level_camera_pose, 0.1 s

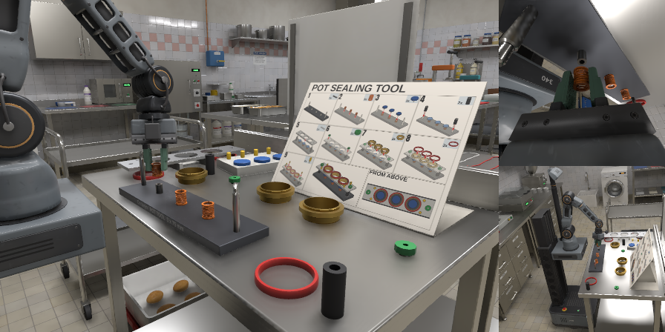R -215 187 756, 3 98 -21, 99 1 15, 23. Base. Camera 273, 0 24 97, 100 1 0
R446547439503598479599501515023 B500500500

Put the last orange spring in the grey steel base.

R447548439503598479599501515015
